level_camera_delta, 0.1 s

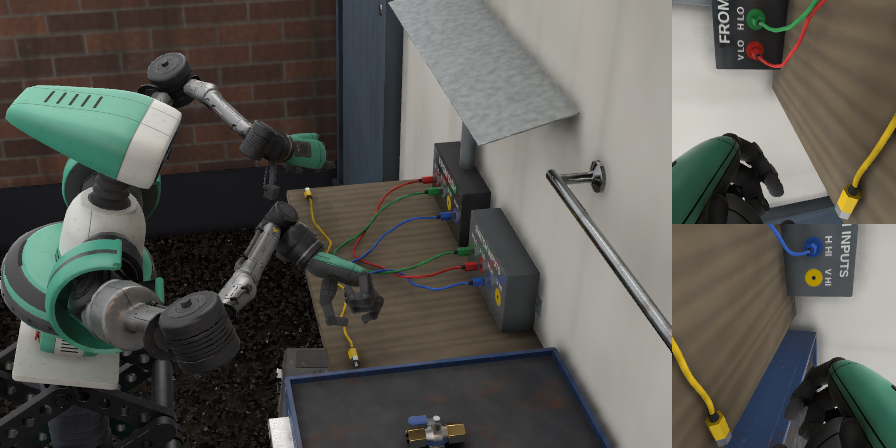R 27 1031 1352, 18 68 -71, 97 -2 23, 11, tips 18 28 106, 17 66 107, 7 43 74, -10 40 66, -21 39 59. L -67 1032 1917, -5 69 72, -99 2 -10, 11, tips 18 -28 106, 17 -66 108, 7 -43 74, -10 -40 66, -21 -39 60. Base. Camera 2020, 0 52 85, 100 1 0

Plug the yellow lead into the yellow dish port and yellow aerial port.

R497511497500505500500t500500500i500500500m500500499r500500500l500500499 L496510501501495500501t501500500i500500500m500500499l500500500 B500500500
